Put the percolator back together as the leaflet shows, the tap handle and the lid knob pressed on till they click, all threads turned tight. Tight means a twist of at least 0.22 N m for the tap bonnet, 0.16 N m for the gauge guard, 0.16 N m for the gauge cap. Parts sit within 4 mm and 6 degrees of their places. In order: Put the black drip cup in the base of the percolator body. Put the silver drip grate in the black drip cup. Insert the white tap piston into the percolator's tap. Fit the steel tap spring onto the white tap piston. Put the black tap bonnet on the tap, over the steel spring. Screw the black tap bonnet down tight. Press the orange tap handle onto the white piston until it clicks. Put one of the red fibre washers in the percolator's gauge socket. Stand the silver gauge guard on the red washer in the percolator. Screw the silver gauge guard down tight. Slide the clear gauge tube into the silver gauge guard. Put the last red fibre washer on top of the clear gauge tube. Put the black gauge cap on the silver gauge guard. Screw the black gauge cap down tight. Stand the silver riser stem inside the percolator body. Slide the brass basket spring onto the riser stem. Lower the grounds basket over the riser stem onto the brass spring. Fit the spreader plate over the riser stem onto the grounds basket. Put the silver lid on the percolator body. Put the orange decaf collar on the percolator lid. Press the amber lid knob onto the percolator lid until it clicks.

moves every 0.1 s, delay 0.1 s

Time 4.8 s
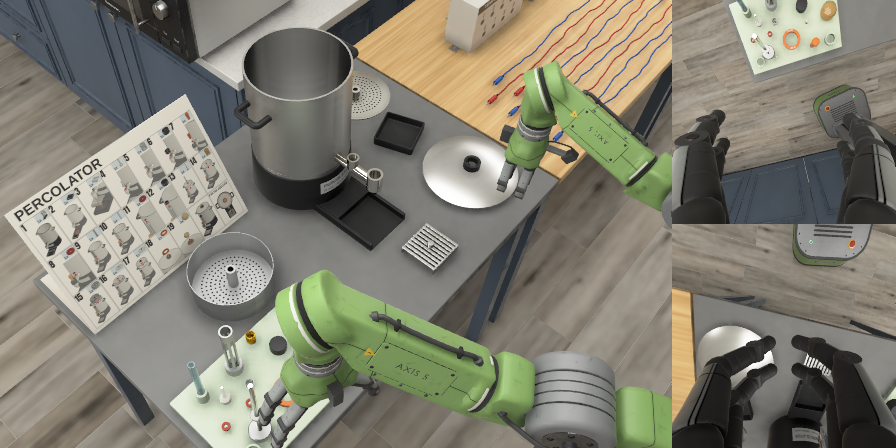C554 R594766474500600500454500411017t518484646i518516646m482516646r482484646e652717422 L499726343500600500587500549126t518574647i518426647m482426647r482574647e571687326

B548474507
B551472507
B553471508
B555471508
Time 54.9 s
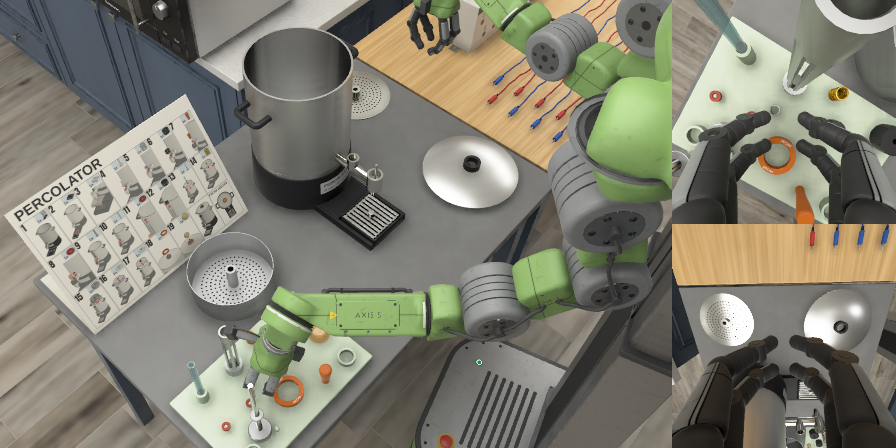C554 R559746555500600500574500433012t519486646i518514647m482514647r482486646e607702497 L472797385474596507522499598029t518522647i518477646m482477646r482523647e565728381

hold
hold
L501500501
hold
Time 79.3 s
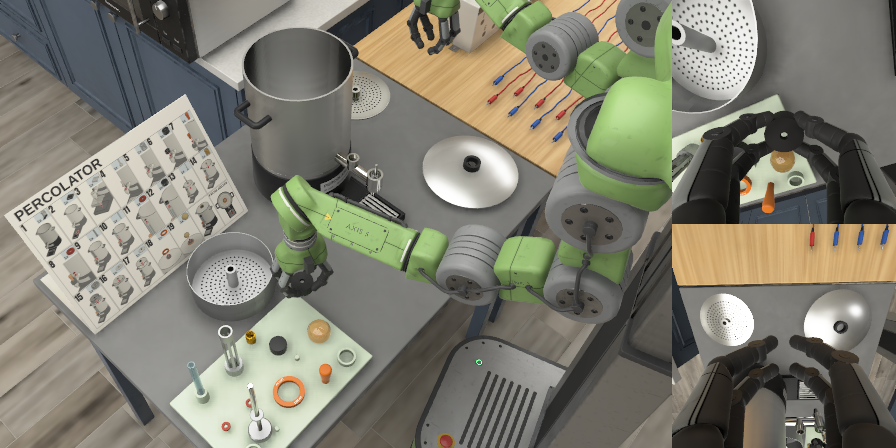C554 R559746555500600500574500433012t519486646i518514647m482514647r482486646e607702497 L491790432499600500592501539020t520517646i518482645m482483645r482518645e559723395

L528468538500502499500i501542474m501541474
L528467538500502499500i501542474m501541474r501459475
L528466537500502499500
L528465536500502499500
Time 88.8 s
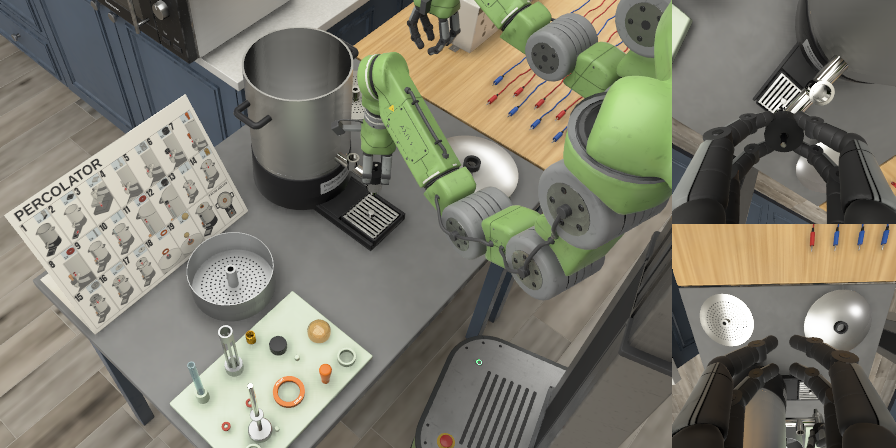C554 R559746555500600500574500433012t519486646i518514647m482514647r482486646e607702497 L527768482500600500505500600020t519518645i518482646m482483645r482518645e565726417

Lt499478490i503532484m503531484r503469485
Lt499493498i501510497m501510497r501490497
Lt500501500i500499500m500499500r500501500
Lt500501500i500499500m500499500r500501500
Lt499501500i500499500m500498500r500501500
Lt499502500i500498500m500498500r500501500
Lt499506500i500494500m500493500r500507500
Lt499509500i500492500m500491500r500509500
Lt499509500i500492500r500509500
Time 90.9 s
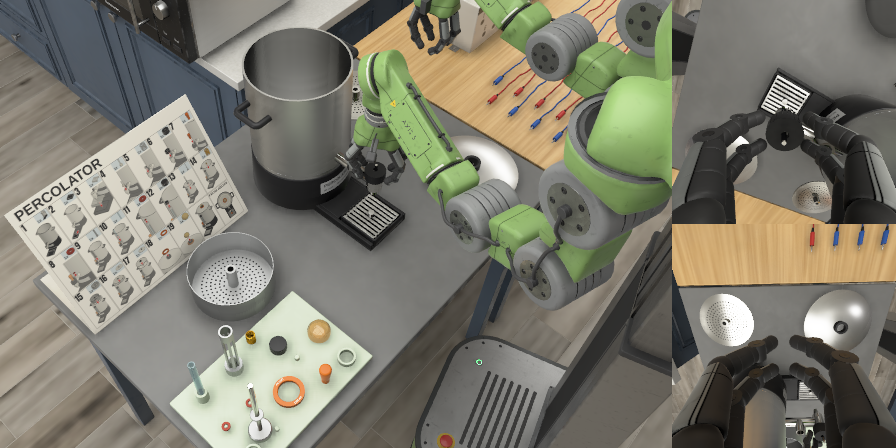C554 R559746555500600500574500433012t519486646i518514647m482514647r482486646e607702497 L527768482500600500401500516041t518528646i518471647m482472647r482528647e565720416

L500499499500441500500
L500499499500441500500
L501499498500441500500
L501499498500441500500
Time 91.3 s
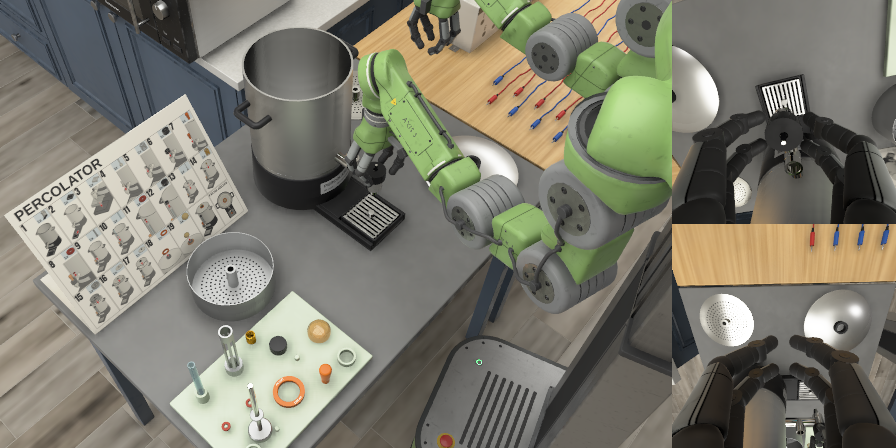C554 R559746555500600500574500433012t519486646i518514647m482514647r482486646e607702497 L527768482500600499422500437041t518528646i518471647m482472647r482528647e565717416

L501499498500440500500e500494499
L500499499500441500500
L500499499501441500500
L500499499500441500500
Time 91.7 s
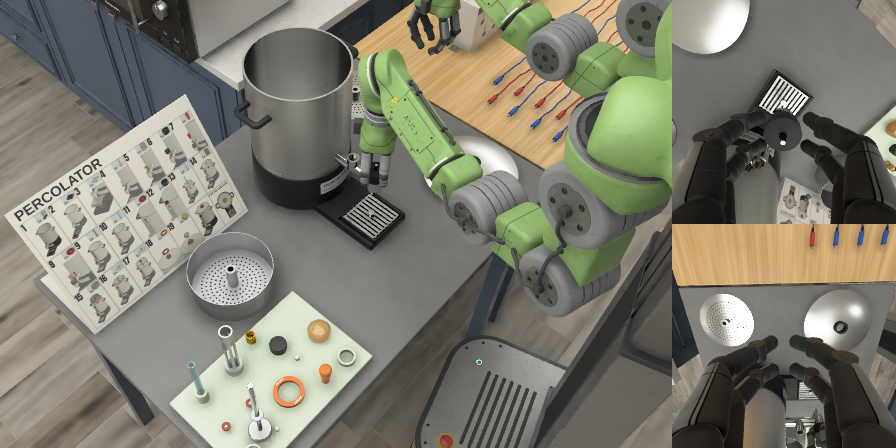C554 R559746555500600500574500433012t519486646i518514647m482514647r482486646e607702497 L527767482500600500495500400041t518528646i518471647m482472647r482528647e566714416

L501499498500441500500
L501499499500441500500
L501499498500441500500
L500499498500441501500e500494500
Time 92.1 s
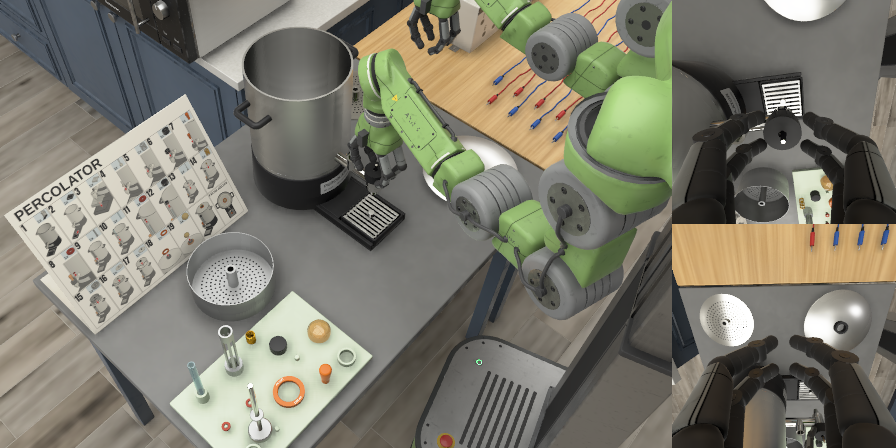C554 R559746555500600500574500433012t519486646i518514647m482514647r482486646e607702497 L527767482501600500571500429041t518528646i518471647m482472647r482528647e566709415

L500499498500441501500
L501500499500441500500
L501500499501441500500
L501501499500442500500
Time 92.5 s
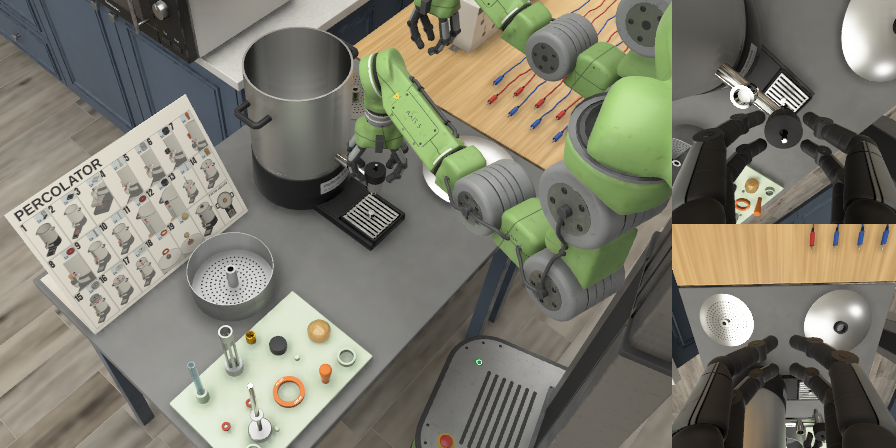C554 R559746555500600500574500433012t519486646i518514647m482514647r482486646e607702497 L527767482500600500600500505041t518528646i518471647m482472647r482528647e566706415

L500501498500448500500
L500501499500459500500
L501501498500476500500
hold
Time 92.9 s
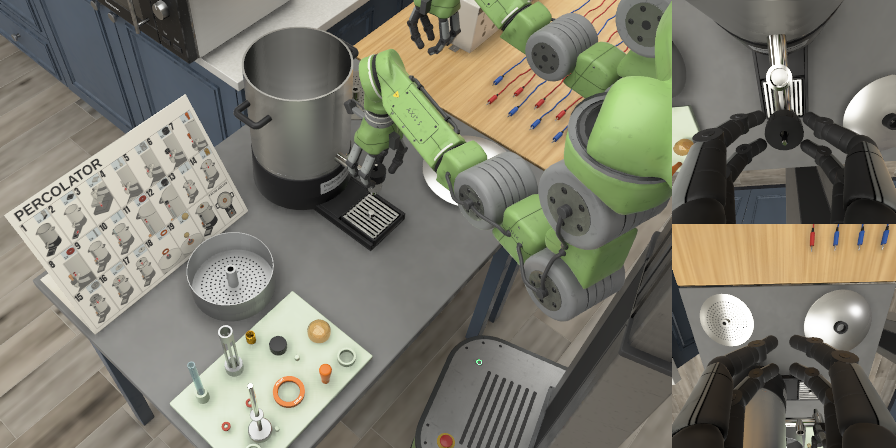C554 R559746555500600500574500433012t519486646i518514647m482514647r482486646e607702497 L527768482500600500571500570041t518528646i518471647m482472647r482528647e566703415

hold
hold
Lt500497500i500504500m500504500r500497500
Lt500496500i500505500m500505500r500495500
Lt500496500i500505500m500505500r500495500
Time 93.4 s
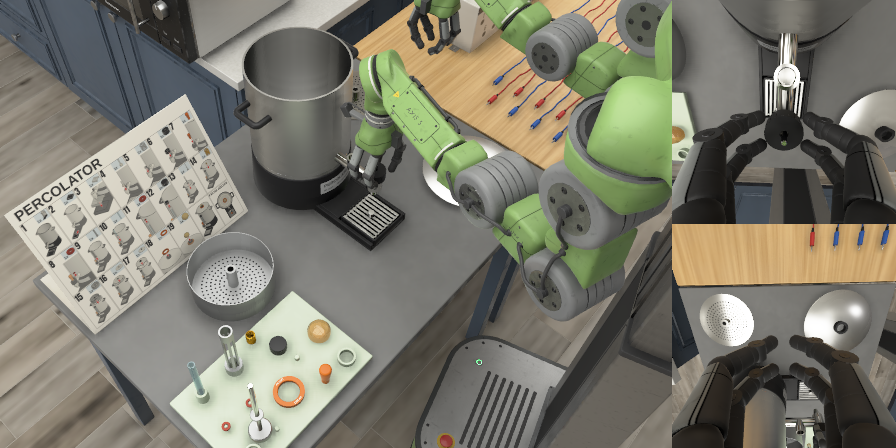C554 R559746555500600500574500433012t519486646i518514647m482514647r482486646e607702497 L527768482500600500566500575040t518528646i518472647m482472647r482528647e566702415

Lt500496500i500505500m500505500r500495500
Lt500496500i500505500m500504500r500495500
L500500499500503500500t500499500i500502500m500502500r500499500
Re499499501 L500500498500516500500t500490497i500515495m500514495r500486495e500507500
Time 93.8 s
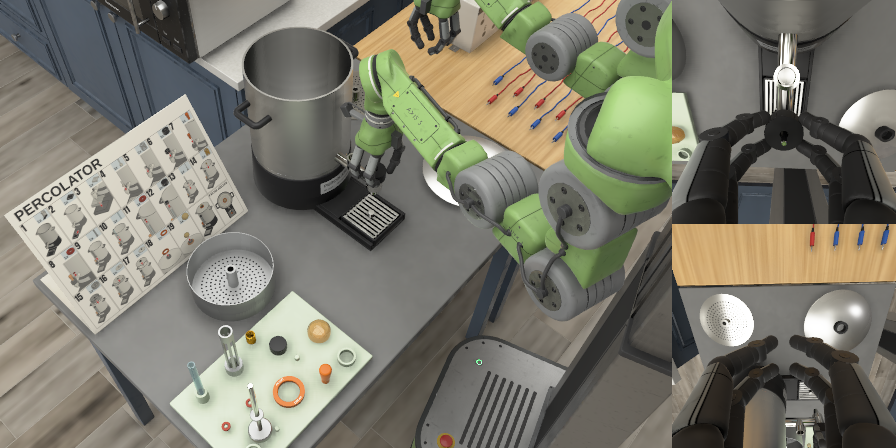C554 R559746555500600500574500433012t519486646i518514647m482514647r482486646e607702497 L527768482500600500566500575030t518523647i518477647m482479647r482522647e566702415

L500500498500532500500t500483493i500525489m500524489r500477490
L500499499501546500500t500480492i500529486m500527487r500473487
L501499499501554500500i500528487r500474488
L501498499501558500500t499479491i500530486m500527487r500472487
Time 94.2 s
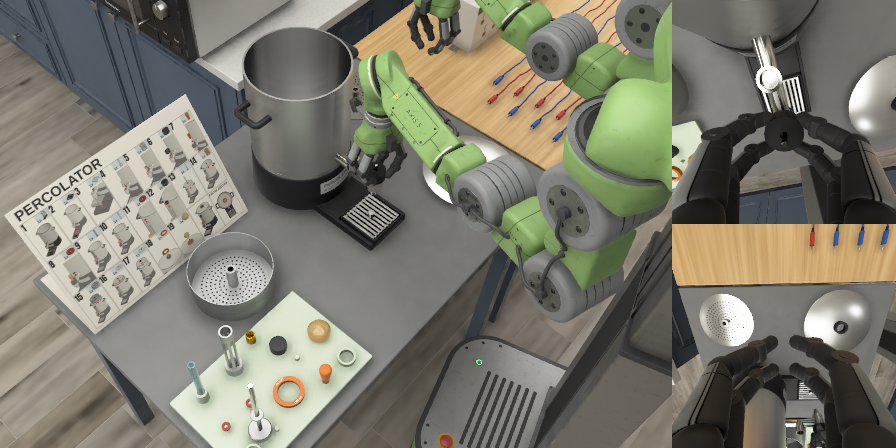C554 R559746555500600500574500433012t519486646i518514647m482514647r482486646e607702497 L527769482500600500590500544025t519521646i518480646m482483645r482518645e566705415

L501498499500559500500t499478490i500533484m500530485r500470485
L501498499500559500500i500534483
L501498499500559500500i500532484m500529485
L502498499500559500500t499480491i500531485m500529486r500472486
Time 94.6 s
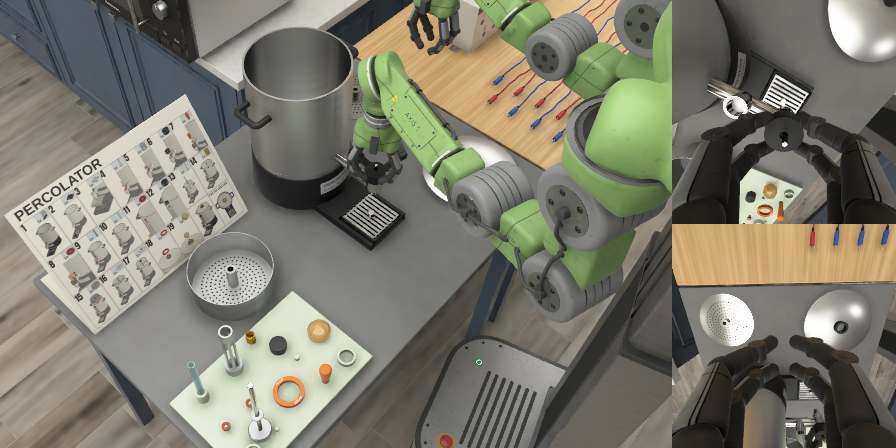C554 R559746555500600500574500433012t519486646i518514647m482514647r482486646e607702497 L526769482500600500594500465024t519520645i518480646m482482645r482518645e566708415

L502498499500558500500
L502498499501559500500
L502498498501559500500
L502498498500559500500
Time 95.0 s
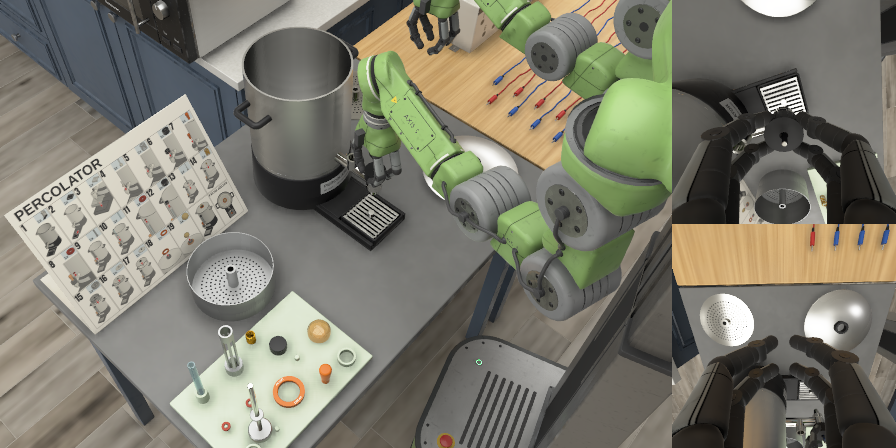C554 R559746555500600500574500433012t519486646i518514647m482514647r482486646e607702497 L526769482500600500537500407024t519520645i518480646m482482645r482518645e566711415

L502498498499558500500
L502498498500558500500m500528487r500473487
L503498498500558500500
L502499497500559500500
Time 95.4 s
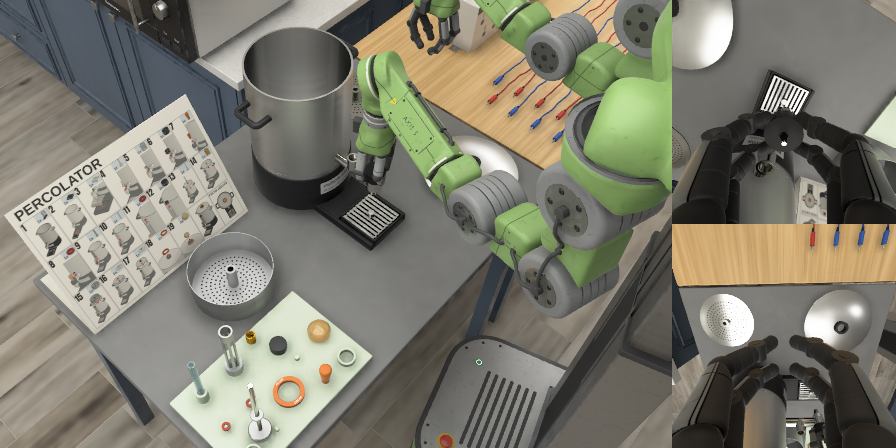C554 R559746555500600500574500433012t519486646i518514647m482514647r482486646e608702497 L526769482500600500457500410024t519520645i518480646m482482645r482518645e566714415

L502499497500559500500
L502499497500559500500
L502499497500558500500
L502499497500558500500
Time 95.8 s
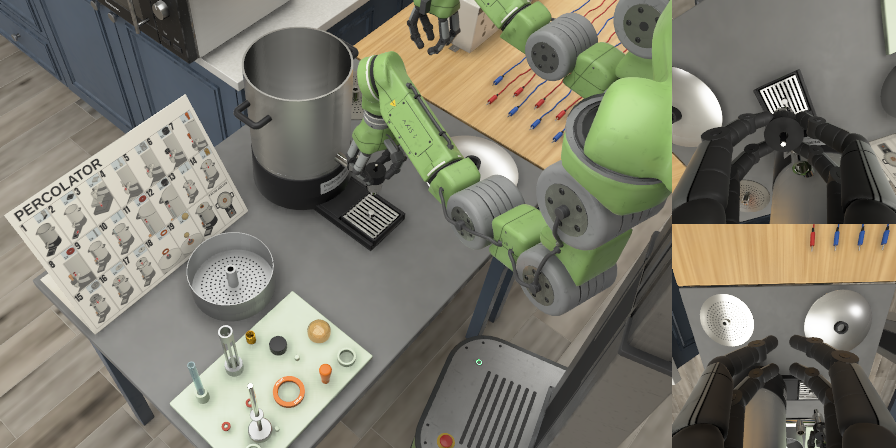C554 R559746555500600500574500433012t519486646i518514647m482514647r482486646e608702497 L526769482500600500404500472024t519520645i518480646m482483645r482518645e566718416

L501499496500558500500
L501499497500559501500
L501499497500558501500
L501499497499558500500
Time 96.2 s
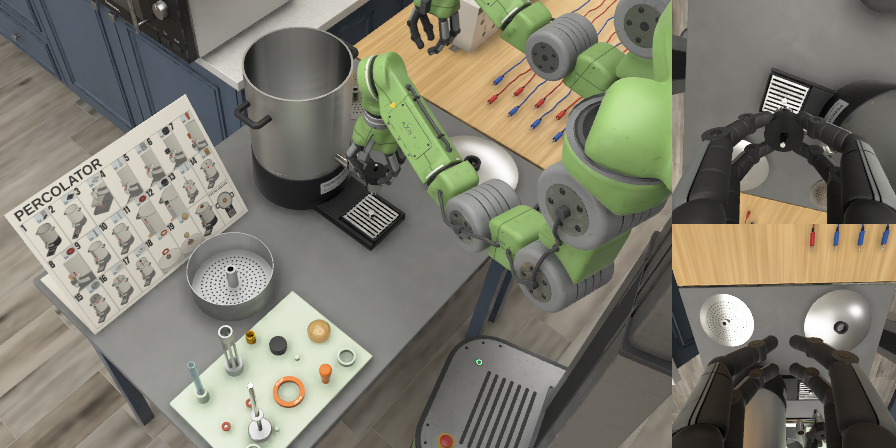C554 R559746555500600500574500433012t519486646i518514647m482514647r482486646e608702497 L527769482500600500414500551023t519520645i518480646m482483645r482518645e565721416

L500499497499558500500
L500499497500552500500
L500499497500542500500
L500498497500525500500
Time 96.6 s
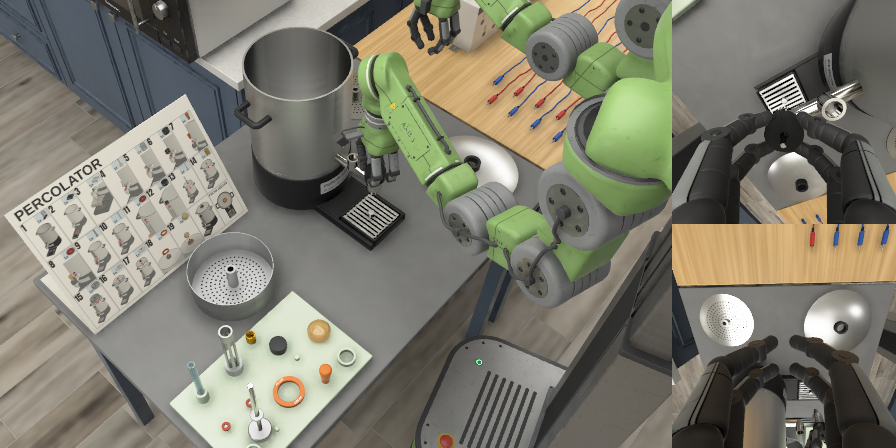C554 R559746555500600500574500433012t519486646i518514647m482514647r482486646e607702497 L527769482500600500476500597024t519520645i518480646m482483645r482518645e565723417

L500498497500510500500
hold
hold
Lt499485494i501524490m501521491r501479491
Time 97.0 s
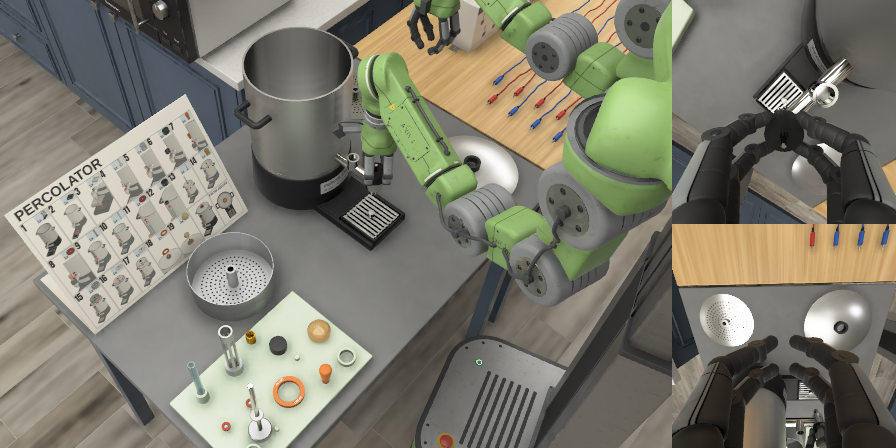C554 R559746555500600500574500433012t519486646i518514647m482514647r482486646e607702497 L527769482500600500499500600024t519520645i518480646m482483645r482518645e565724417

Lt500495499i500508498m500507498r500492498
Lt500501500i500499500m500499500r500501500
L500499498i500499500m500499500
L500498498500499501500t500501499i500498499m500499499r500501499
L500497498500496501500t500501500i500498500m500498500r500501500
L500497498501483501500t500504500i500495500m500493500r500506500
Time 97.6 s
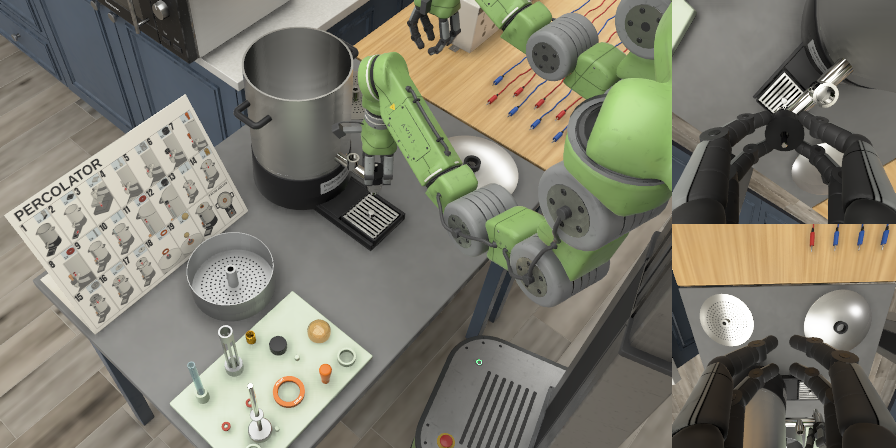C554 R559746555500600500574500433012t519486646i518514647m482514647r482486646e607702497 L527769482500600500498500600029t519523646i518478646m482481646r482521646e565724417

L500497498501468500500t499505500i500495500m500491500r500507500
L500498498500454500500m500492501r500507501
L500498499500445500500t499501501i500497501m500496501r500503501
L501499499500442500500t500500501
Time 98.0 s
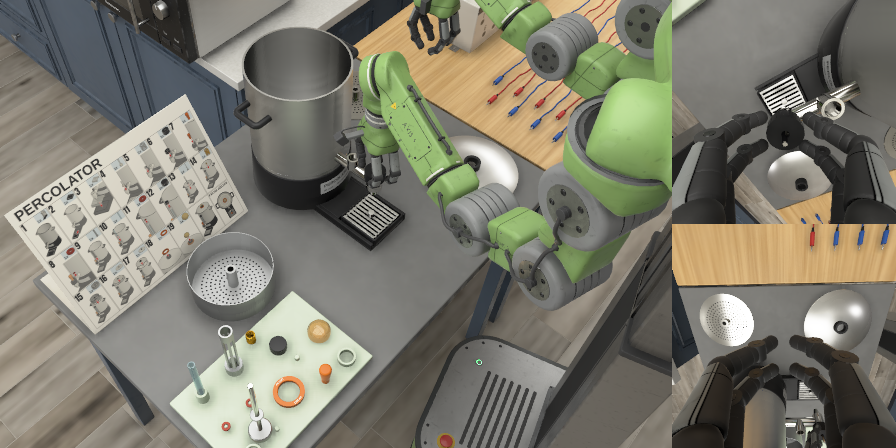C554 R559746555500600500574500433012t519486646i518514647m482514647r482486646e607702497 L527768482499600500459500591039t519528646i518473646m482473646r482527646e565722416

L501499499500441500500
L501499499500441500500
L501500499500441500500
L500499499500441500500
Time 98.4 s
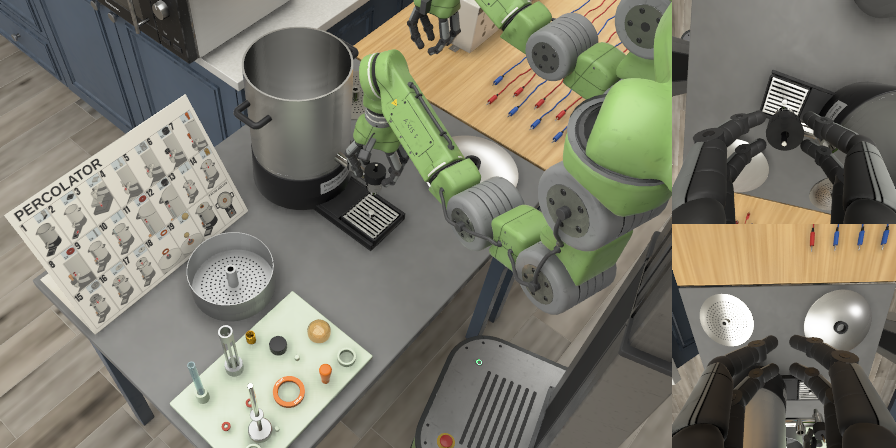C554 R559746555500600500574500433012t519486646i518514647m482514647r482486646e607702497 L527768482499600499405500532041t519528647i518471647m482471647r482528647e566718416

L500499498500441500500
L500499498501441500500
L500499498501441500500e499494500
L500499499500441500500
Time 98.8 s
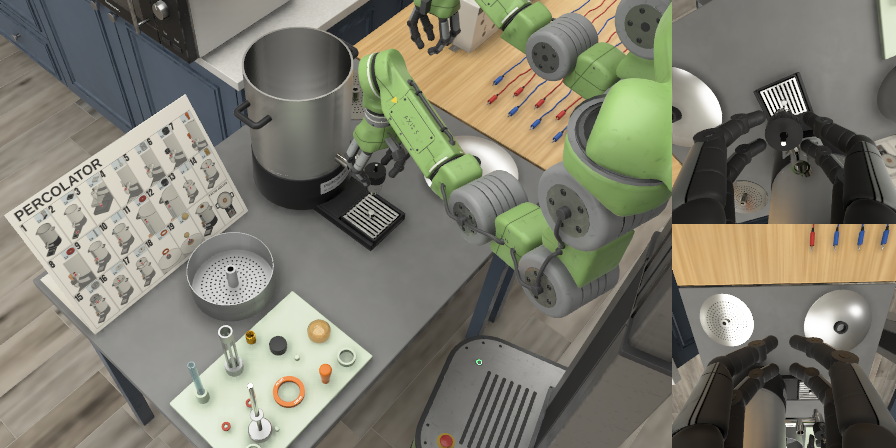C554 R559746555500600500574500433012t519486646i518514647m482514647r482486646e607702497 L527768482500600499413500451041t519528647i518471647m482471647r482528647e566714416

L501499499500441500500
L501499499500441500500
L501499498500441500500
L500498498500441500500
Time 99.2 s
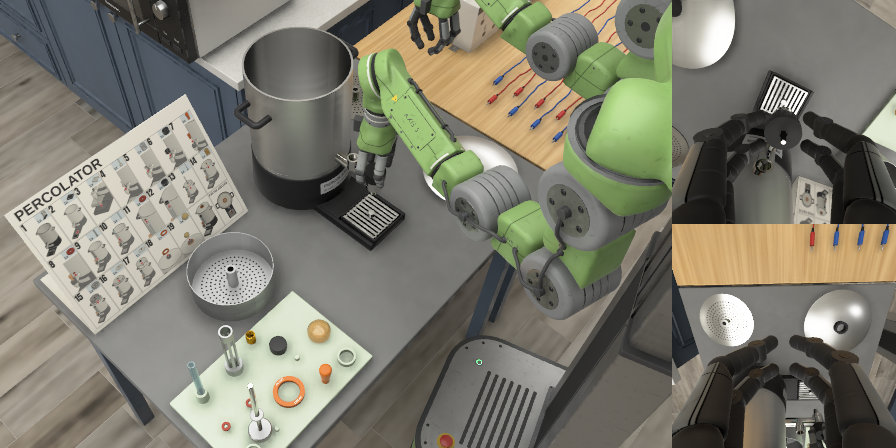C554 R559746555500600500574500433012t519486646i518514647m482514647r482486646e607702497 L527768482500600499478499402041t519528647i518471647m482471647r482528647e566711416

L500498498501441500500
L500499499501442500500
L500499499500441500500e500494500
L500499499500441500500
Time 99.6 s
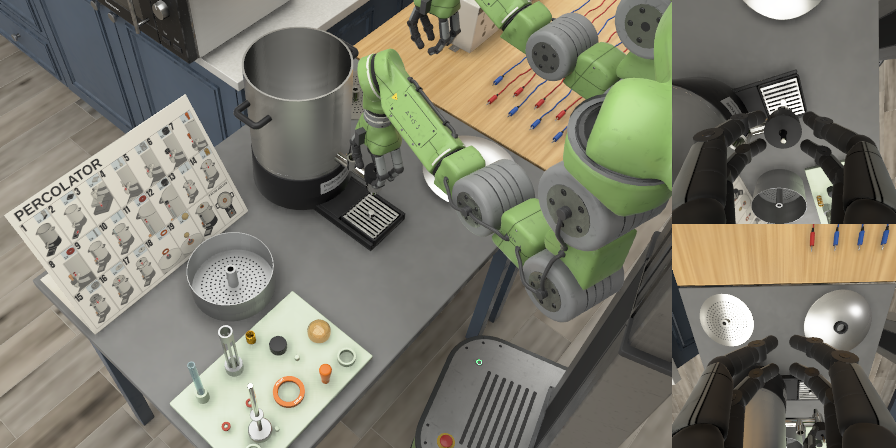C554 R559746555500600500574500433012t519486646i518514647m482514647r482486646e607702497 L527768482501600500558500418041t519528647i518471647m482471647r482528647e566706415

L501499499500441500500
L501499498500441500500e500495500
L501499498500441500500e500500500
L500500498500441500500
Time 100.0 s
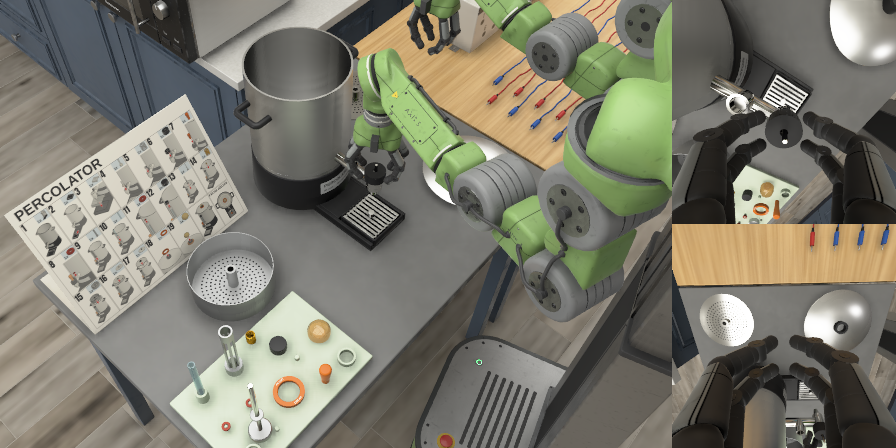C554 R559746555500600500574500433012t519486646i518514647m482514647r482486646e607702497 L527767482501600500599500488041t519528647i518471647m482471647r482528647e566704415

Re499499501 L500501499500442500500e500502501
L500502499500448501500
L501502499500457501500
L501500498500474500500
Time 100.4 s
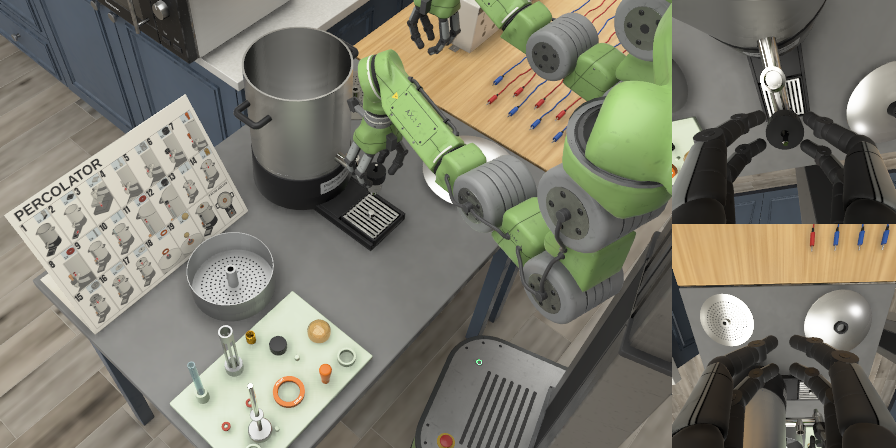C554 R559746555500600500574500433012t519486646i518514647m482514647r482486646e607702497 L526768482500600500578500563041t519528647i518471647m482471647r482528647e566704415

hold
hold
hold
Lt500495500i500506500m500505500r500495500
hold
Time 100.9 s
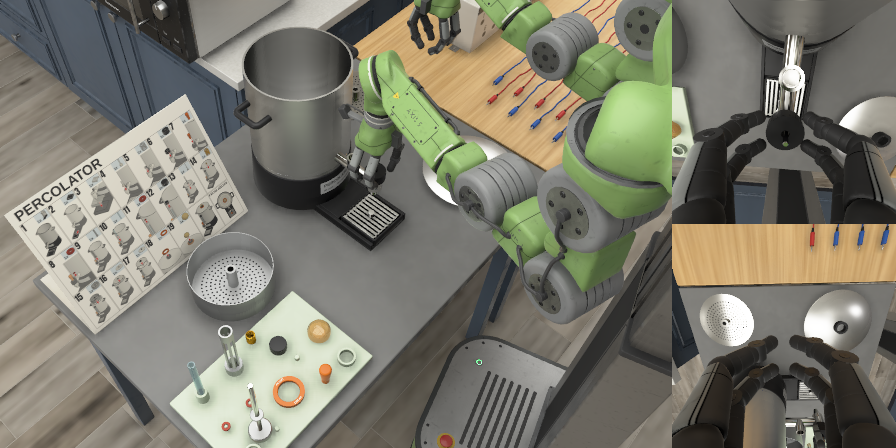C554 R559746555500600500574500433012t519486646i518514647m482514647r482486646e607702497 L527768482500600500561500579041t519528647i518471647m482471647r482528647e566703415

Lt500494500i500506500m500505500r500495500
Lt500495500i500505500m500505500r500495500
Lt500494498i500508497m500508498r500492498
L500500499500503500500t500485494i500522491m500521492r500478492
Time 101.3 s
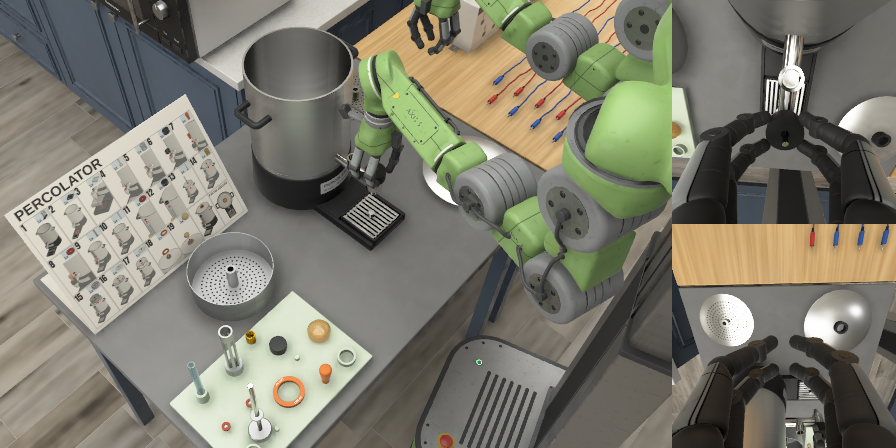C554 R559746555500600500574500433012t519486646i518514647m482514647r482486646e607702497 L527768482500600500562500579029t519523647i518478647m482477647r482523647e566703415

L500500498500516500500t500483493i500525489m500523490r500476490
L500499498501532500500t500483493i500525489r500476490
L500499499501547500500t499484494i500524490m500518492r500478491
L500499499500555500500
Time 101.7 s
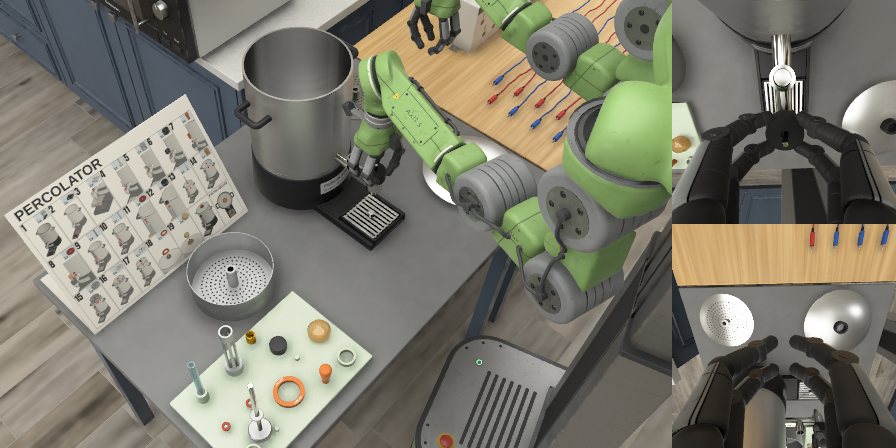C554 R559746555500600500574500433012t519486646i518514647m482514647r482486646e607702497 L526768482500600500577500563024t519520646i518481646m482483645r482519646e566704415

L501499499500558500500t499483493i500526489m500520492r500476490
L501500498500559500500t499481492i500528487m500522490r500474488
L501500498500559500500m500523490
L501500498500560500500t499483493i500527488m500522491r500476489
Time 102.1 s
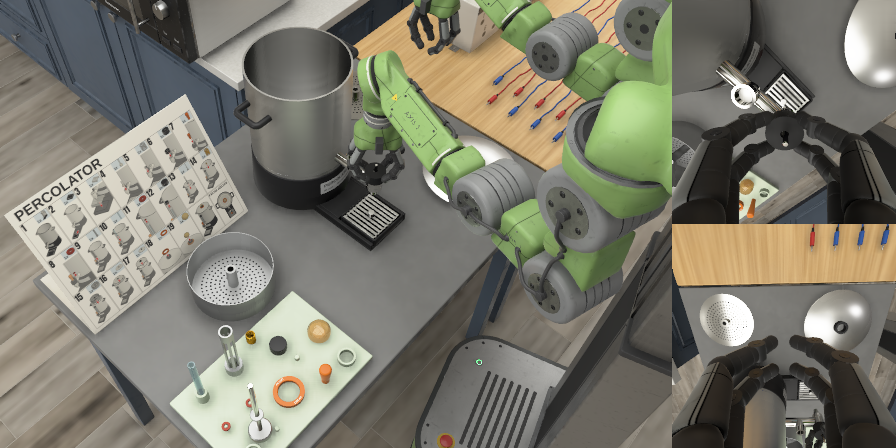C554 R559746555500600500574500433012t519486646i518514647m482514647r482486646e607702497 L526768482500600500599500490023t519519646i518480646m482483645r482519646e566707415

L501500498500560500500t499484493i500526488m500521491r500477490
L501500498500559500500t499485494i500524490m500520492r500479491
L501500498500559500500m500519492r500480491
L501500498500559499500t499486494m500518492
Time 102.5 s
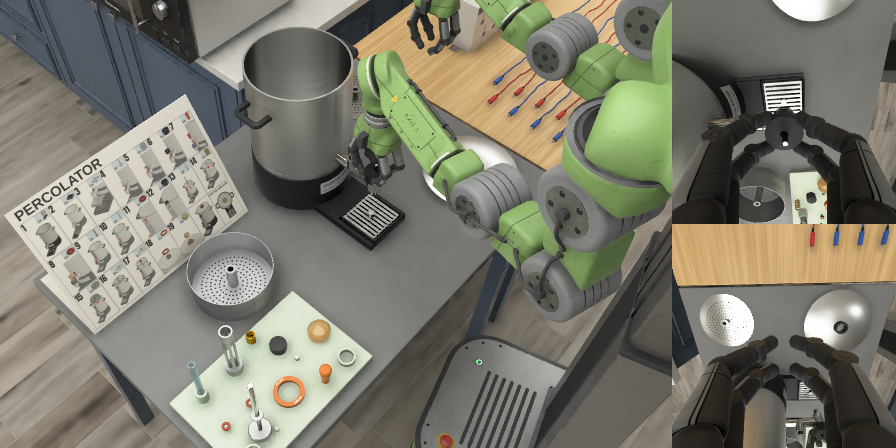C554 R559746555500600500574500433012t519486646i518514647m482514647r482486646e607702497 L526768482500600500558500419023t519519646i518480646m482482645r482518645e566710415

L501500498500559499500r500481492
L501500497500559500500m500518493
L501500497500559500500
L501500497500559500500
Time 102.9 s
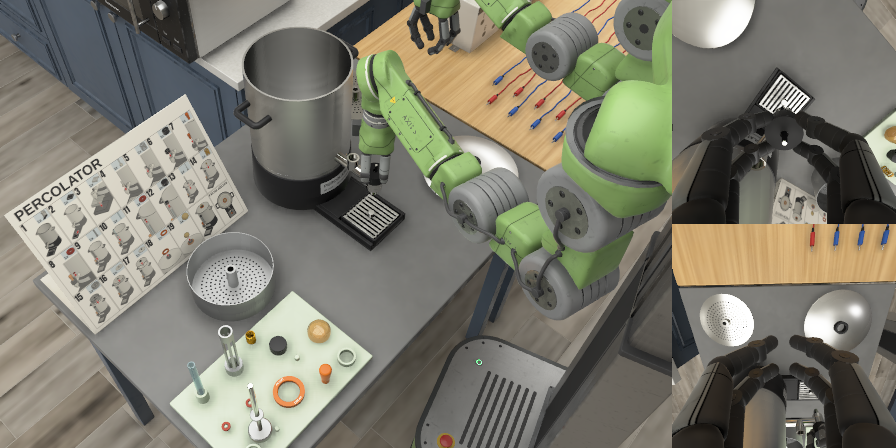C554 R559746555500600500574500433012t519486646i518514647m482514647r482486646e607702497 L526769482501600500479500402022t519519645i518480646m482482645r482518645e566713416

L501500497500560500500
L501500497500559500500
L501500497500559500500
L500500497500559500500
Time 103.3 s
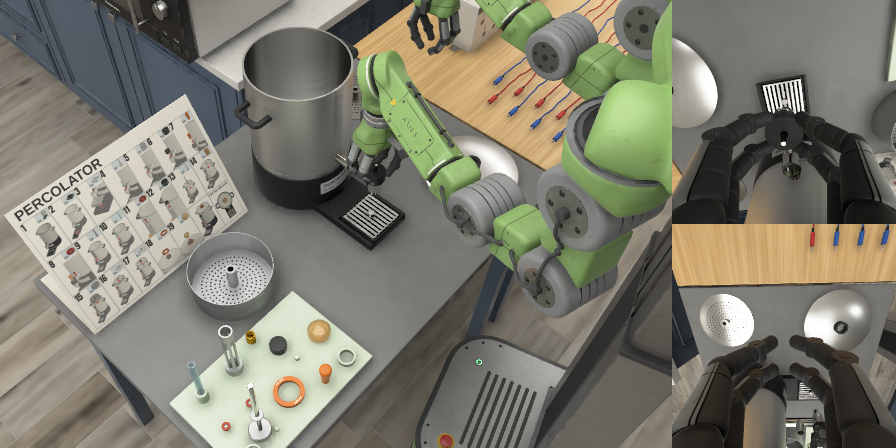C554 R559746555500600500574500433012t519486646i518514647m482514647r482486646e607702497 L527769482500600500413500450022t519519645i518481646m482482645r482518645e565716416

L500500497500559501500
L500500497499559501500
L500500497499559501500
L500500497500559500500
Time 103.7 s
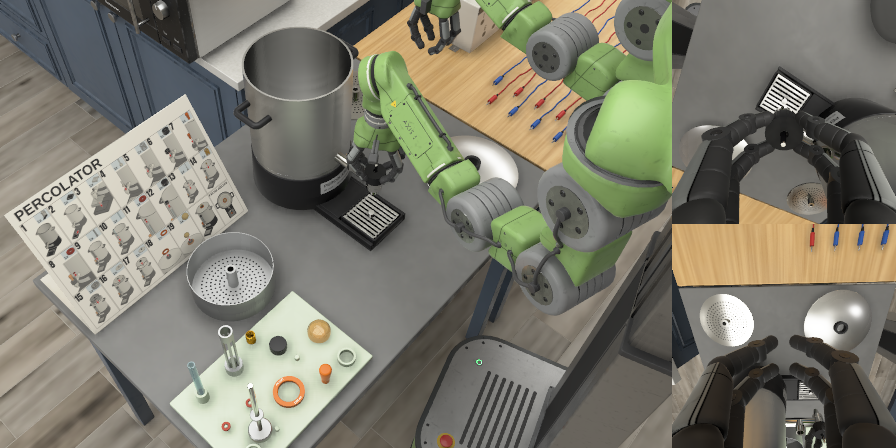C554 R559746555500600500574500433012t519486646i518514647m482514647r482486646e607702497 L527769482500600500405500531022t519519645i518481646m482482645r482518645e565720416

L500500497500559500500
L500500497500558500500
L500500497500552501500i501523490m501518492r501480491
L499500498500543500500
